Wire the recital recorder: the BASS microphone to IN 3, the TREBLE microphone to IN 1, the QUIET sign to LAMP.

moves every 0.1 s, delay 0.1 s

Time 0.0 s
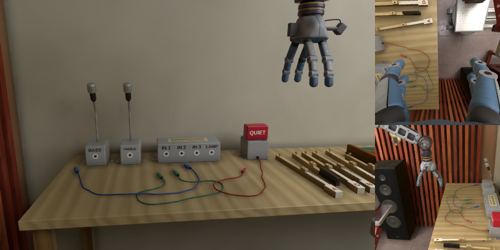C512 R574511434500600500511500401126t518426647i518574647m482574647r482426647e594407350

hold
B500499496
B500498486
B500495471
B500492456
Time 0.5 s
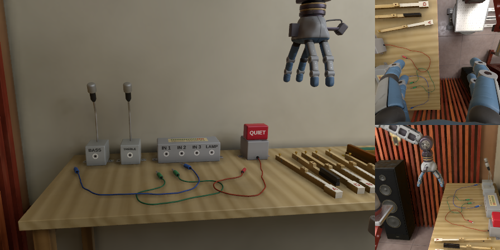C512 R576511437500600500508500400126t518426647i518574647m482574647r482426647e594407352

B500490444
B501489435
B502488428
B502486424
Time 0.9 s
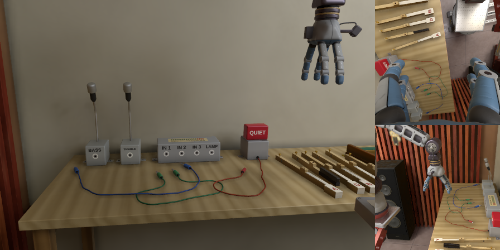C512 R595511454500600500492500400126t518426647i518574647m482574647r482426647e598407365

B503486423
B504487425
B504489430
B504490439
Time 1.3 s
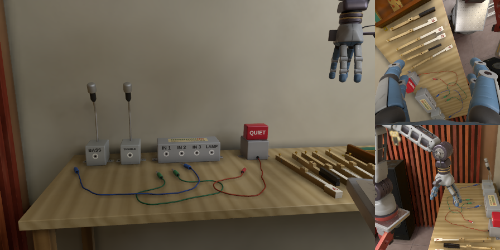C512 R621511471500600500470500405126t518426647i518574647m482574647r482426647e605407384

B503492450
B503494463
B502498478
hold
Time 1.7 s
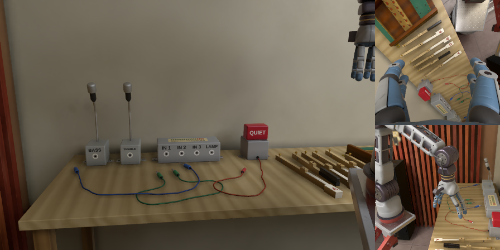C512 R638511478500600500458500409126t518426647i518574647m482574647r482426647e612407396

hold
hold
hold
hold
hold
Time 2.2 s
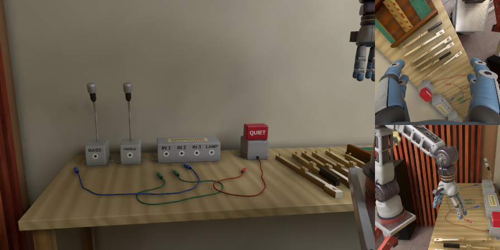C512 R639511479500600500457500410126t518426647i518574647m482574647r482426647e613407397

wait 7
R492502501500501500500t500501500
R483505502500502500500t500504500i500496500m500496500r500504500
R472508504500503500500t500507500i500493500m500493500r500507500
R464510506500504500500t500509500i500490500m500490500r500510500
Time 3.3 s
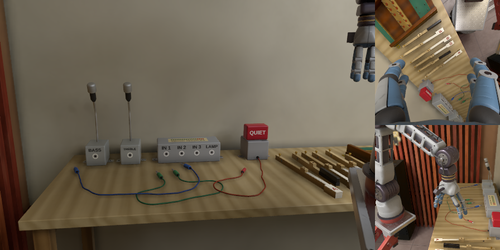C512 R637512479500600500456500410126t518427647i518574647m482574647r482426647e612407397

R455512507500505500500t500510500i500490500m500490500r500510500
R450513507500505500500t500508500i500490500m500490500r500510500
R448514507500505501500t500506500i500490500m500490500r500510500
R447515508500505501500t500505500i500489500m500489500r500511500
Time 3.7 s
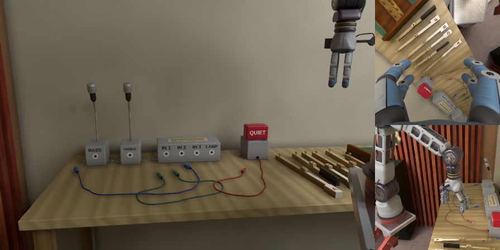C512 R622516482501600500451501413106t518439647i518561647m482561647r482439647e608408399

R447515508500506501500t500506500i500489500m500489500r500511500
R447514508500506500500t500507500i500489498m500489498r500511498
R448514508500506500500t500508500i500489493m500489493r500511493
R447514508500505501500t500508500i500489489m500489489r500511489
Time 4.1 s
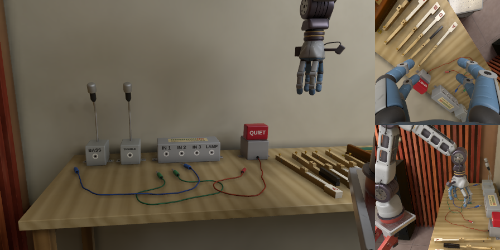C512 R597523486501600500443500418083t518448647i518546647m482546647r482454647e602409405

R448514508500505501500t500508496i500490486m500490486r500510486
R448514508500506501500t500509493i500491490m500491490r500509490
R447514508501506501500t500509490i500491495m500491495r500509495
R447514508501505501500t500509488i500490499m500490499r500510499
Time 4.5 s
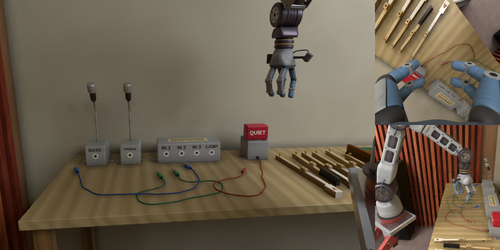C512 R575529489501600500437500422057t518459643i518532632m482532632r482468632e594413413

R447514508500505500500t500509491i500495500m500495500r500505500
R448515508500506500500t500508495i500495500m500495500r500505500
R448515508500506501500t500507498i500496499m500497499r500504499
R448514508500505501500t500506500r500503500
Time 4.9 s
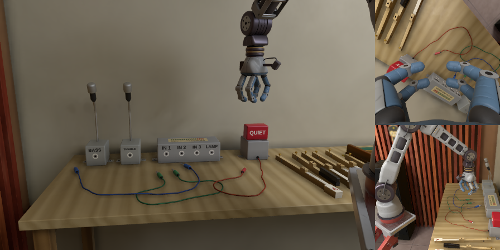C512 R553535493501600500431501428037t518471631i518524631m482523631r482476631e583418421

R447514508500505501500t500505500m500498500
R447514508500506500500t500503500m500499500r500501500
R447514508500506500500t500505498i500494498m500494498r500507497
R448514508500505501500t500502500i500500501m500499500r500500499
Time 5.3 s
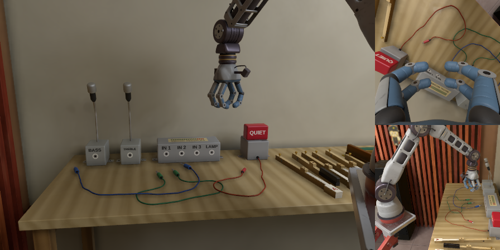C512 R533540496500600500426500433027t518477631i518520630m482521630r482479631e571426428

R453513507501505501500t500501500i500501501m500501501r500499501
R459511506501504501500i500503501
R468508504500503501500r500498501
R477506504500503501500r500499500
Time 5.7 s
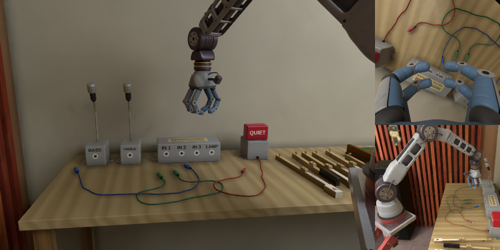C512 R511546499501600500421500439024t518480631i518520631m482520631r482480631e559436433

R488503502
hold
R500500500
hold
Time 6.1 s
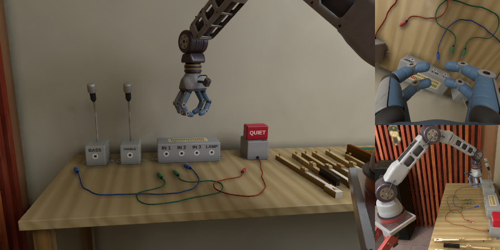C512 R505548500500600500419500441025t518479630i518520631m482520631r482480631e556439434

hold
R500503501e499503501
R499509501e497507501
R498516501e495512502
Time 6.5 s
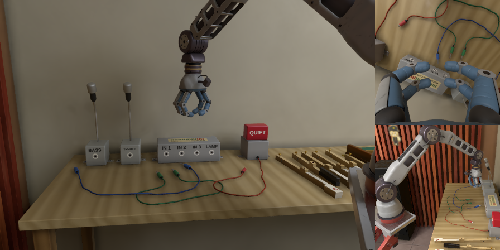C512 R505548500500600500419500441025t518479630i518520631m482520631r482480631e556440434

R498521500e494515502
R499526500e494518503
R500529500e494519503
R501525500e495518502
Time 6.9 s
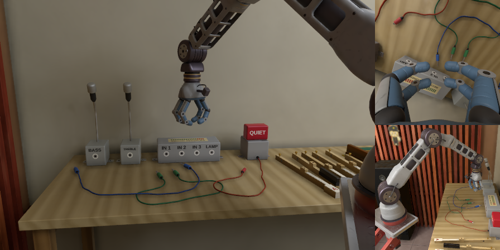C512 R504557501500600500419500441025t518479630i518520631m482520631r482479631e554446435

R500523500e496518502
R500522500e496518501
R501523500e496518501
R501523500e497518501
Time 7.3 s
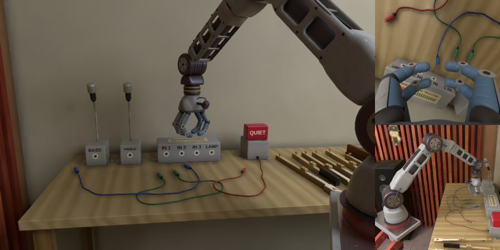C512 R504568501500600500419500441025t518479630i518520631m482520631r482479631e552453436

R501522500e497518501
R501522500e497518501
R501521499e497518501
R500522499e497518501
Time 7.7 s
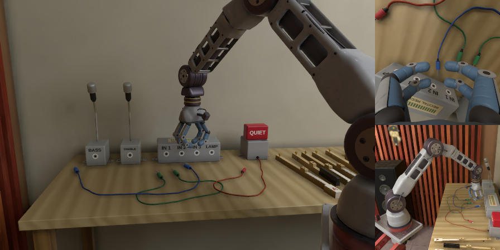C512 R504577501500600500419500441025t518479630i518520631m482520631r482479631e551461437

R501520499e498518500
R501518500e499518499
R501514500e500517498
R501509500
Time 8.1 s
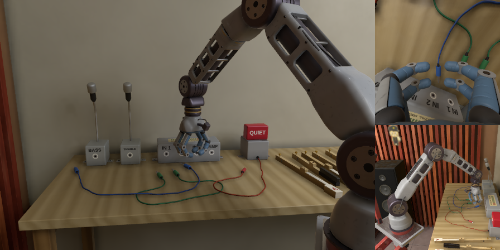C512 R505585500500600500419500441025t518479630i518520631m482520631r482479631e550468436

hold
R500500500
hold
hold
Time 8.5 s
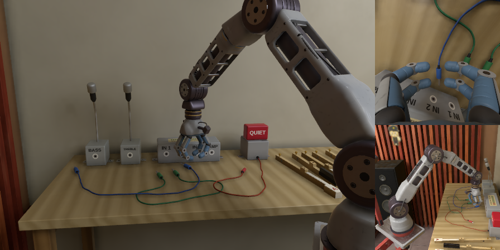C512 R505587500500600500419500441025t518479630i518520631m482520631r482479631e550470436

hold
R499505500
R499509500
R498514499500500499500
R498517499
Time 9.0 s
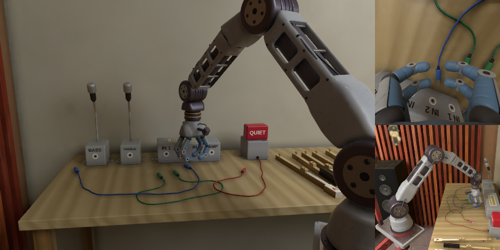C512 R505589500500600500419500441025t518479630i518520631m482520631r482479631e549471437

R498519500
R499516501
R499513500
R500508500
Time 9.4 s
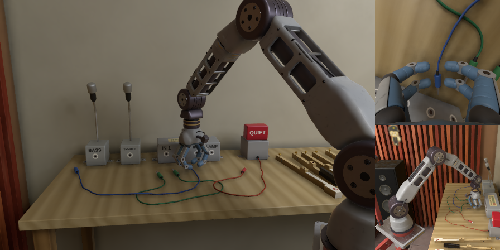C512 R504596500501600500419500441025t518479630i518520631m482520631r482479631e547475439

R500504500
hold
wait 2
R500502500
R500504500
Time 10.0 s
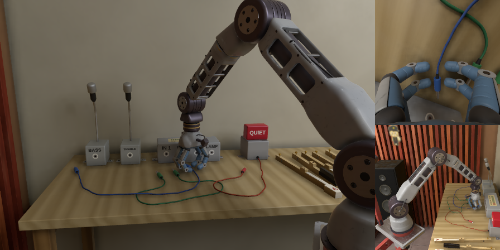C512 R504598500500600500419500441025t518479630i518520631m482520631r482479631e547475440

R500505500
R500505500
R500505500
R500500500
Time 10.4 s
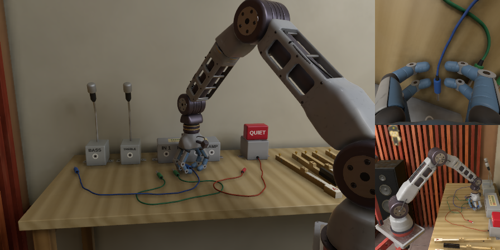C512 R504600500500600500419500441025t518479630i518520631m482520631r482480631e546476441

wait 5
R500501500
hold
hold
Rt500504500i500497500m500496500r500504500
Rt500505500i500495500m500495500r500505500
Rm500495500r500505500
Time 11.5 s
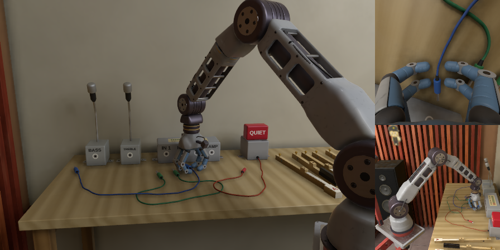C512 R504600500500600500419500441024t518480630i518520630m482520631r482480631e546476441

R500501500t500503500i500495500m500495500r500505500
Rt500502500i500495500m500495500r500505500
Rt500503500i500495500m500495500r500505500
Rt500503500i500495500m500501500r500499500
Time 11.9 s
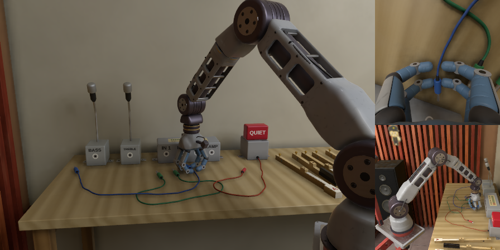C512 R504600500500600500419500441013t518485630i518514630m482514630r482486631e546476441

Rt500504500i500495500m500501500r500499500
Rt500504500i500495500
Rt500504500i500495500
Rt500504500i500495500
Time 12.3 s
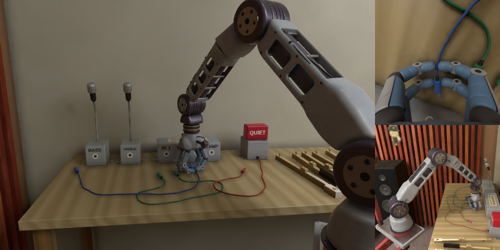C512 R504600500500600500419500441004t518489631i518509631m482514630r482485631e546476441

Rt500504500i500495500
Rt500504500i500494500
Rt500500499i500498499m500499500r500501500
Rt500507495i500488492m500488494r500512494
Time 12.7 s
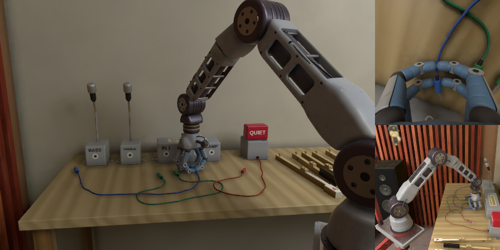C512 R504600500500600500419500441000t518492632i518507632m482515631r482485631e546476441

Rt500514489i500478483m500478486r500522486
Rt500519485i500473477m500473480r500527480
Ri500473477
Rm500475482
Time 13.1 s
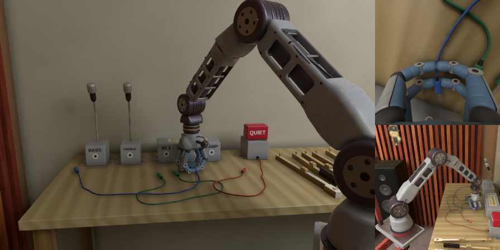C512 R504600500501600500419500441000t518492631i518506631m482512629r482488629e546476441

Rr500525482
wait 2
R501497500500501500500
R502492500500503500500
R503488500500507500500
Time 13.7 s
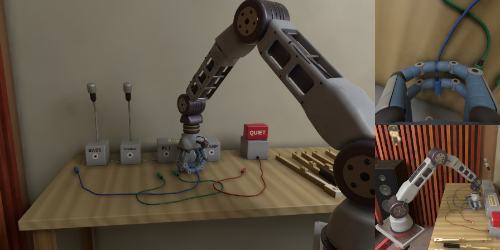C512 R504600500501600500419500442000t518492630i518506630m482512629r482488629e546476441

R504488500500510500500
R506490500499512500500
R507492499499515500500
R508494499499517500500
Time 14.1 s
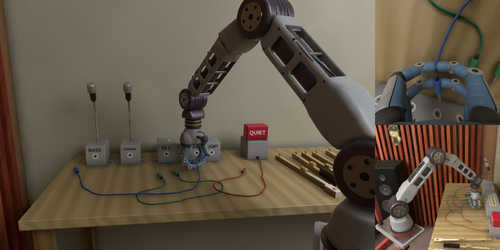C512 R506595500501600499412500452000t518493630i518506631m482512629r482488629e548474439

R508495499500518500500
R509496500500518500500
R508496500500517500500
R507497501499514500500
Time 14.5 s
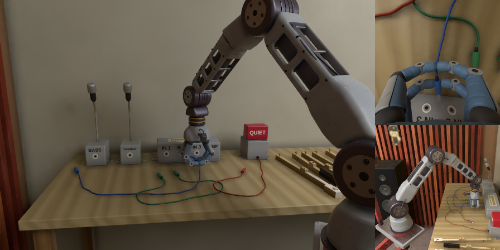C512 R509593500500600499404500473000t518493630i518506631m482512629r482488629e551472438

R505499501499512500500
R504500503500509500500
R503500504500506500500
hold
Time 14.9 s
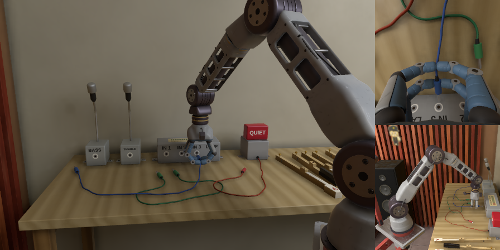C512 R511592500500600498400500494000t518493630i518506631m482512629r482488629e552471438

hold
hold
R499500502
R499500503
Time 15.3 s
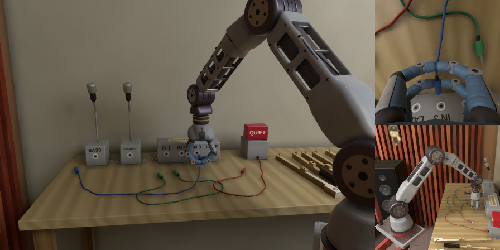C512 R512592501500600498400500496000t518492630i518506631m482512629r482488629e552471439

R499500504
R499500504
R499500505500501500500
R499500505
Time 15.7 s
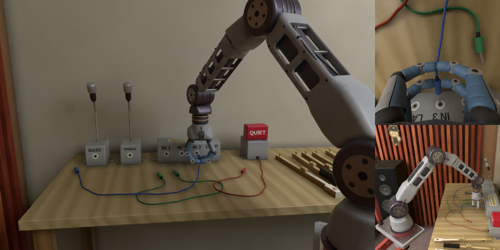C512 R511592503500600498400500496000t518493630i518506631m482512629r482488629e552472439

R498499505
R498500505
R499500506
R500500506
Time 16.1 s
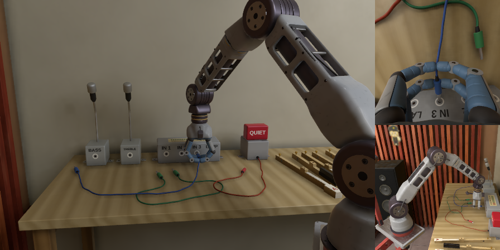C512 R511592505500600498400500497000t518492630i518506631m482512629r482488629e552473441

R500500506
R499500506
R499500506
R499500506
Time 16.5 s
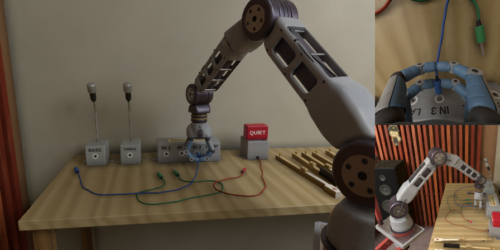C512 R511592507500600498400500497000t518493630i518506631m482512629r482488629e552474442

R499500507
R499500507
R500500507
R500500507
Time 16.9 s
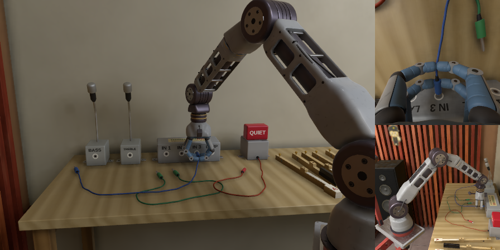C512 R510592509500600498400500497000t518492630i518506631m482512629r482488629e551476443

R499499508
R499499509
R499500510
R499500509
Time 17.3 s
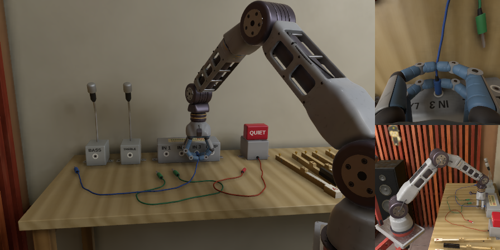C512 R510592511500600498400500497000t518492630i518506631m482512629r482488629e551477444

R499499509
R499499510
R499499512
R498499514i500473477
